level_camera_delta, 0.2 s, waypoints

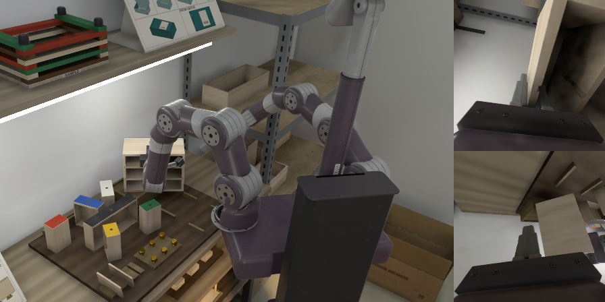R -17 869 1468, -73 68 1, -2 0 -100, 0. L -196 823 1379, -15 0 99, 0 100 0, 13. Base. Camera 1042, 4 51 86, 100 -8 0

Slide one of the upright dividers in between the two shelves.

R500500500500500500501 L500499500500500500487 B500500500
